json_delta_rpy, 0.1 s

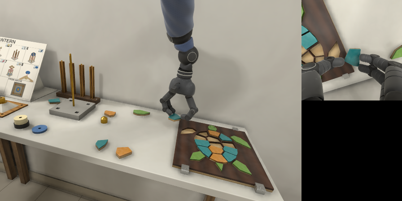R 565 -928 60, -1 -1 -100, 69 72 -1, 36, tips 0 -31 159, 15 28 160, -15 29 160. Base. Camera -91 -711 409, 91 -13 -39, -9 -99 11

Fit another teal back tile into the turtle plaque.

{"arm": {"position": {"x": -6.0, "y": -5.1, "z": 0.1}, "rotation": {"roll": 0.1, "pitch": 0.0, "yaw": 9.1}, "grip": 0.14}}
